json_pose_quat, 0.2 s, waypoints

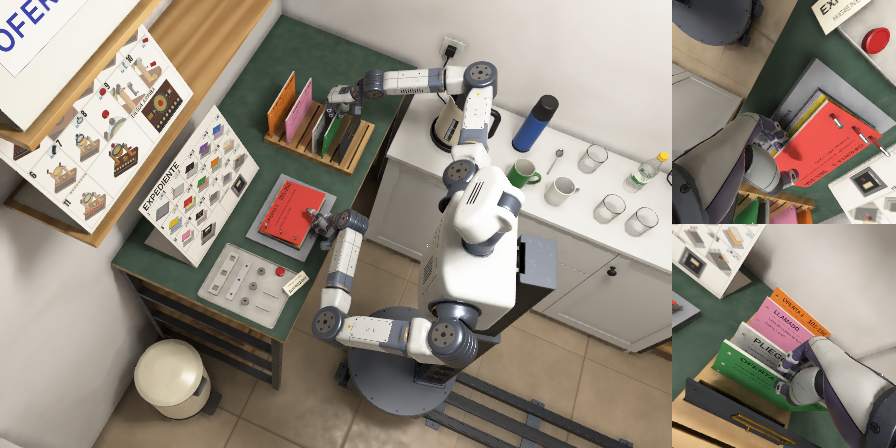R 458 -577 149, 0 0 -100, 98 -21 0, 0, tips 15 38 124, 23 54 125, 7 53 125, -10 41 65, -22 39 59. L 468 -216 66, 80 -52 -31, 31 -9 95, 31, tips 15 -19 124, 24 -63 124, 7 -66 122, -10 -40 60, -22 -40 54. Camera 398 645 1703, -1 -46 -89, -98 -17 10
{"right": {"position": [0.458, -0.577, 0.149], "rotation": [0.002, -0.778, -0.628, 0.001], "gripper": 0.000, "thumb": [0.015, 0.038, 0.124], "index": [0.023, 0.054, 0.125], "middle": [0.007, 0.053, 0.125], "ring": [-0.010, 0.041, 0.065], "little": [-0.022, 0.039, 0.059]}, "left": {"position": [0.468, -0.216, 0.066], "rotation": [0.529, 0.694, 0.416, 0.257], "gripper": 0.031, "thumb": [0.015, -0.019, 0.124], "index": [0.024, -0.063, 0.124], "middle": [0.007, -0.066, 0.122], "ring": [-0.010, -0.040, 0.060], "little": [-0.022, -0.040, 0.054]}}

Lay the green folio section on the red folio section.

{"right": {"position": [0.460, -0.578, 0.148], "rotation": [0.003, -0.778, -0.628, 0.001], "thumb": [0.021, 0.079, 0.099], "index": [0.019, 0.034, 0.114], "middle": [0.005, 0.033, 0.112], "ring": [-0.010, 0.041, 0.063], "little": [-0.021, 0.039, 0.056]}, "left": {"position": [0.471, -0.215, 0.060], "rotation": [0.527, 0.694, 0.417, 0.259], "gripper": 0.048, "thumb": [0.015, -0.019, 0.125], "index": [0.024, -0.078, 0.125], "middle": [0.006, -0.088, 0.123], "ring": [-0.010, -0.041, 0.062], "little": [-0.022, -0.039, 0.058]}}
